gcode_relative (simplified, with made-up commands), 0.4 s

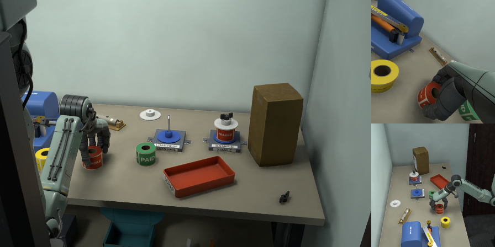R 502 -50 933, 0 0 -100, 99 -12 0, 55, tips 20 17 148, 28 91 150, 5 91 150, -16 86 146. Base. Camera -583 -326 1668, 87 -2 -50, -1 -100 1

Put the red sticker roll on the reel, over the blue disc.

G91 G1 X0.0 Y0.1 Z1.8 A0.0 B0.0 C0.0 S40.0
